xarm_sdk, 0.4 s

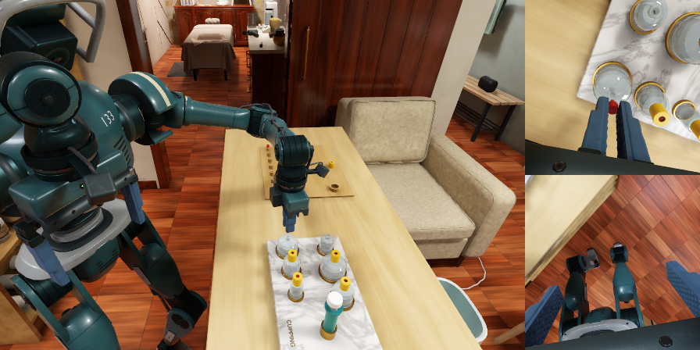R 341 -142 331, 0 0 -100, 0 -100 0, 110. L 466 218 117, 1 1 -100, 69 -73 0, 10. Base. Camera 667 -290 637, -39 72 -57, 88 48 0
right.set_servo_cartesian([341.5, -141.8, 330.6, -179.9, -0.1, -0.1])
right.set_gripper_position(850)
left.set_servo_cartesian([465.8, 218.1, 116.9, -179.8, -0.9, 43.4])
left.set_gripper_position(81)
base.move(0.0, 0.0, 0.0)

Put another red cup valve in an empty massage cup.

right.set_servo_cartesian([341.3, -141.7, 330.7, -179.9, 0.0, -0.1])
left.set_servo_cartesian([466.1, 217.6, 115.0, -179.8, -0.9, 43.4])
left.set_gripper_position(58)
base.move(-0.1, 0.1, 0.0)
